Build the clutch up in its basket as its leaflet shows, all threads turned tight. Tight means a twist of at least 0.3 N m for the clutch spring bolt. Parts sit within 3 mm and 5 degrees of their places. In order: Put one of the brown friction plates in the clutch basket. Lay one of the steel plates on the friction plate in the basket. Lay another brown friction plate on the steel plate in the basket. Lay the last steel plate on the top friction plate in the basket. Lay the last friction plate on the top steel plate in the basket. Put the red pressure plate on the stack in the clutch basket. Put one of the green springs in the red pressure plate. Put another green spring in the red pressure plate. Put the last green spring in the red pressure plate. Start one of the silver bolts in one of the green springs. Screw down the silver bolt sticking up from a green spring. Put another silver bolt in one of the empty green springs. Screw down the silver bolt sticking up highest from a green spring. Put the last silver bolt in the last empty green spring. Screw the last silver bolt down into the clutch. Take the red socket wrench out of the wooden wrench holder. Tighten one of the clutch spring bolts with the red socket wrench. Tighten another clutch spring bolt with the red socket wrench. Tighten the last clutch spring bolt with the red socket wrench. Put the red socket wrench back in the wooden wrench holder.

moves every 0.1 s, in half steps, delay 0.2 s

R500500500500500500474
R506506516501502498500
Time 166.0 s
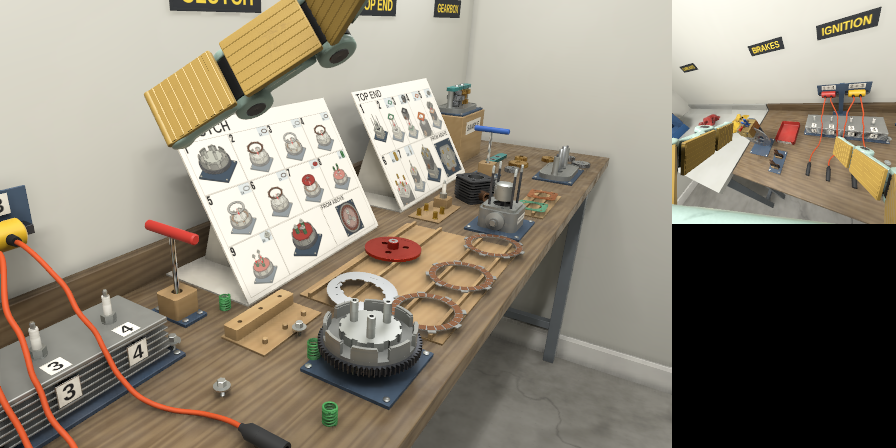C521 R470503301417555503529539587176e603358280

R515514538501506494500
R525524565501512489500
R533530586500516487500
R538534599500518485500
R538534604501520483500
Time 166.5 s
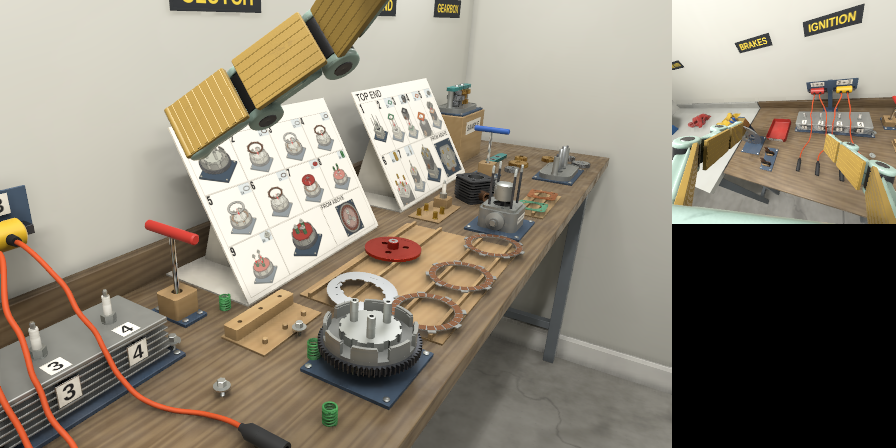C521 R474507311420559508536537585150e604359282

R539534602504520482500
R538534604504520482500
R538534604501520483500
R538534604501520483500
R540534604501520483500
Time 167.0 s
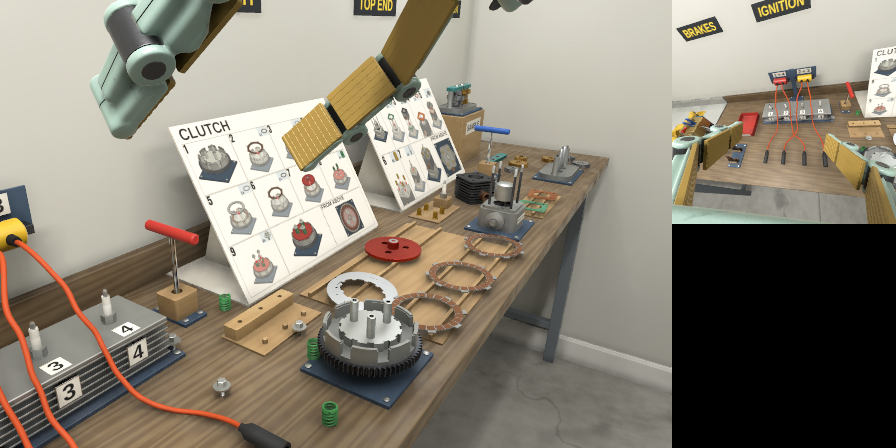C521 R484517338431570519553531579150e602360290

R540530604501522483500
R539530606501522483500
R537530605501520483500
R539528606501518483500
R540526609500518485500
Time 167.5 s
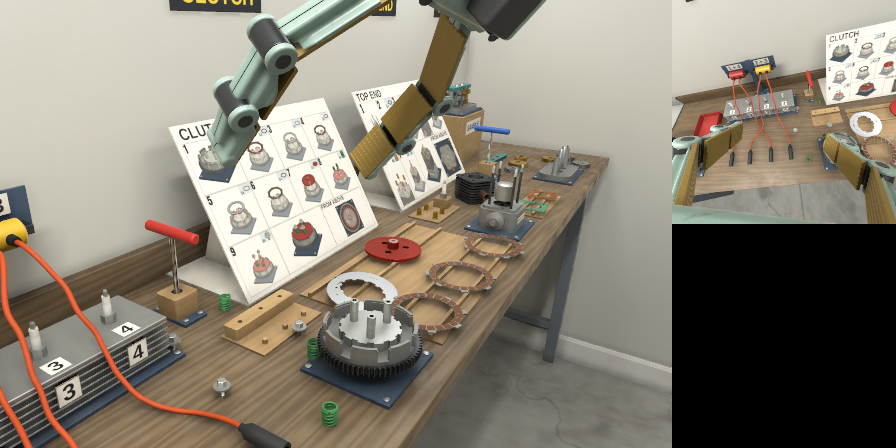C521 R495527365446579528570524568150e597363301

R540524609500518485500
R537520605500518487500
R537518605500516487500
R539518611500516487500
R540520613498516486500
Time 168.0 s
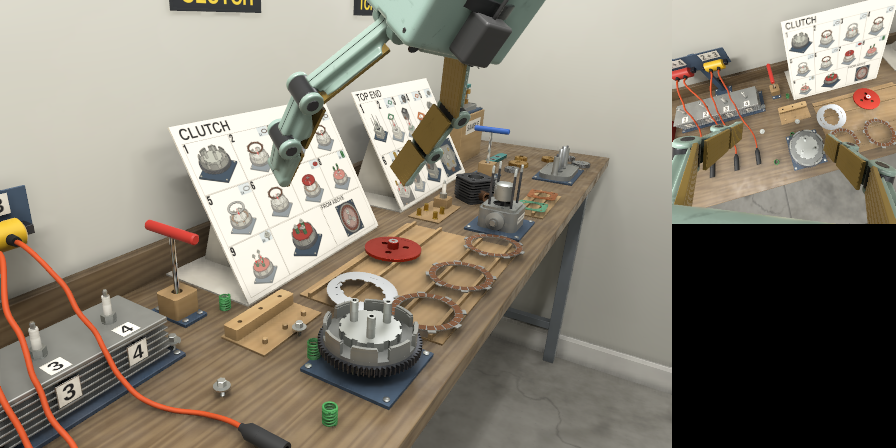C521 R505537390461586534581515556150e591369315

R539522611498516486500
R540524609500516487500
R539528606501516487500
R537526597501516487500
R530522582501514489500
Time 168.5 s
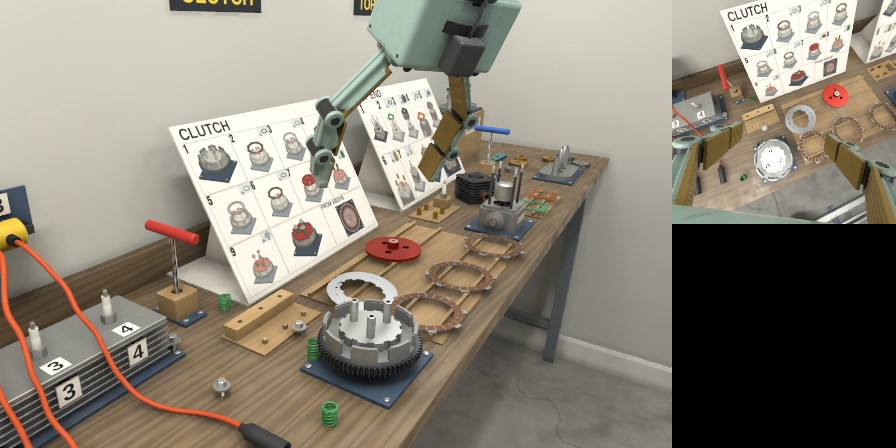C521 R515545418476591535589507544150e586377331

R523514559503510493500
R516508541504506495500
R508506521
R502502510
hold
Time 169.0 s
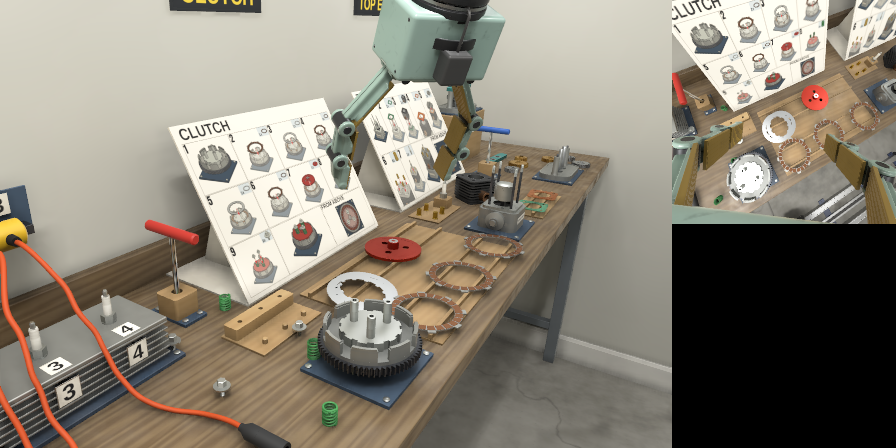C521 R521550435485592535593501536150e584384343

R499498502501500498500
R499500502
hold
hold
R502502501502502501485
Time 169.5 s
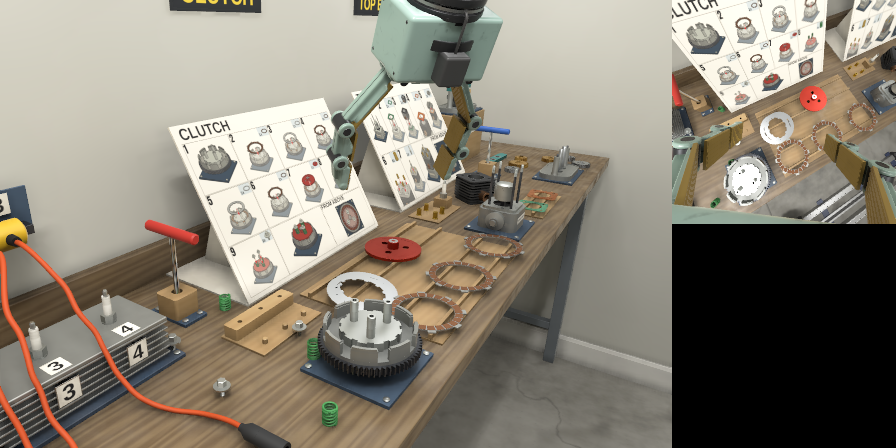C521 R522551436486592536593500536150e583385344

R515516511502506501500
R532534521503512499500
R547550533504518500500
R551556537504520500500
R555556539504522500500
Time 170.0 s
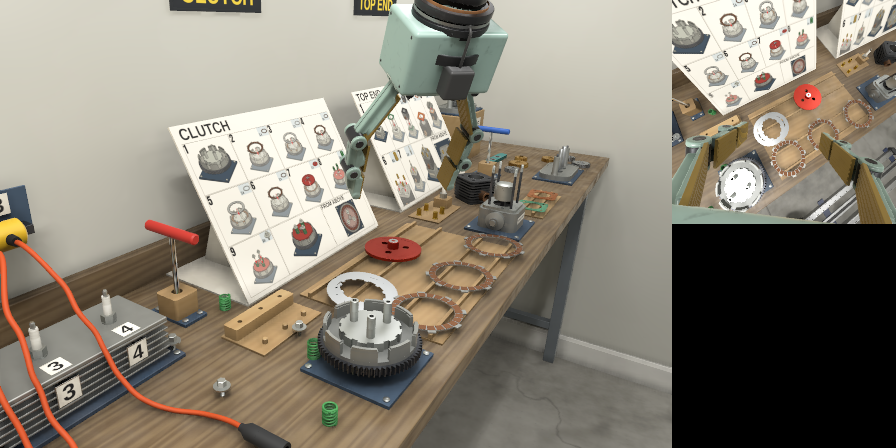C521 R525554438488592538595500532135e583386346

R554556541506522501500
R552554540507522499500
R556558541507522499500
R559560543507522499500
R559560543507524499500
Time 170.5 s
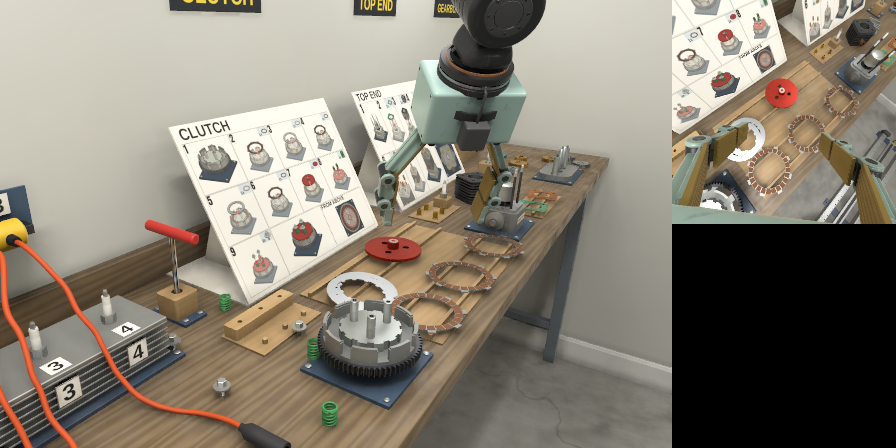C521 R541571449496590543599499510135e581395358

R554558541505522498500
R544550534505518498500
R535542525505514498500
R520530514505508498500
R506524505
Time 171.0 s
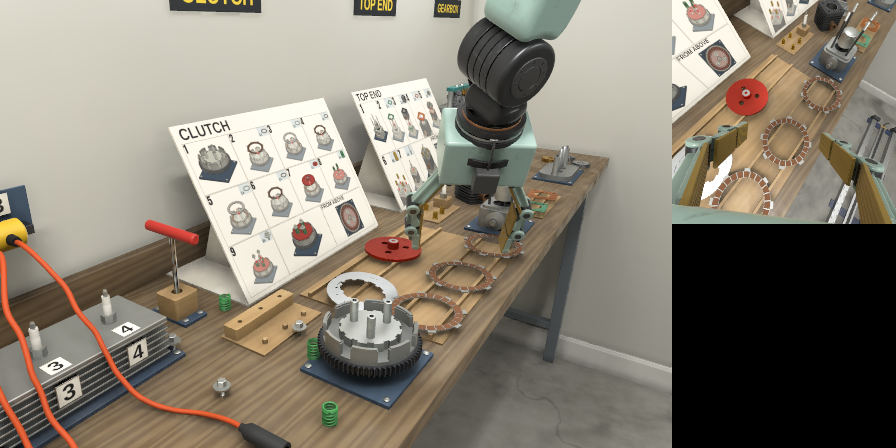C521 R554585459504589546600499493135e581407372

R500512500
R498506499
hold
R500500500
hold
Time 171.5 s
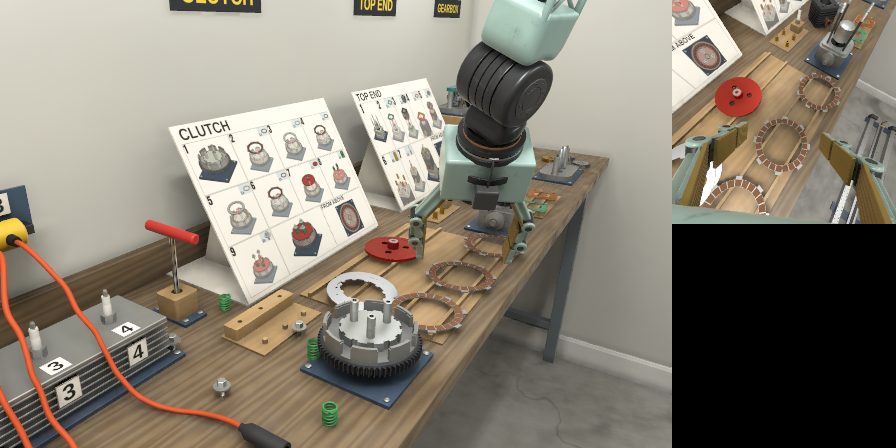C521 R557591461506588548599499489135e579411375

hold
hold
R500516500497502501496
R500530500
R500534500
R501528498499500502500
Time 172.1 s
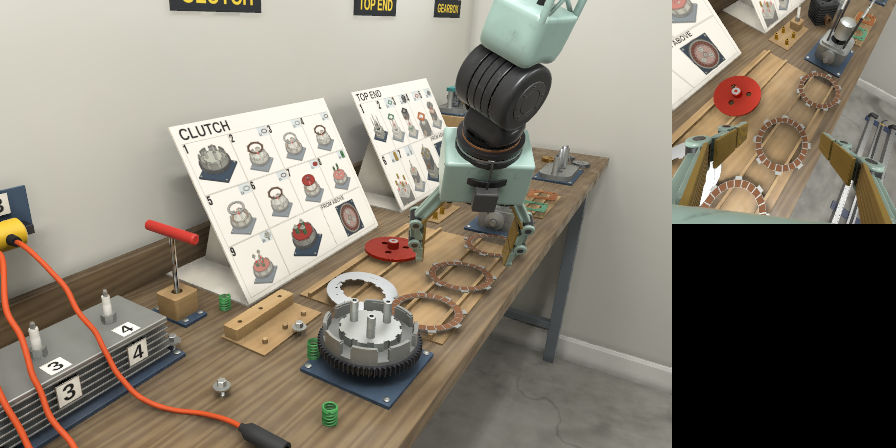C521 R557592461506588547599499489135e579412376

R500522500
R499516502
hold
hold
hold
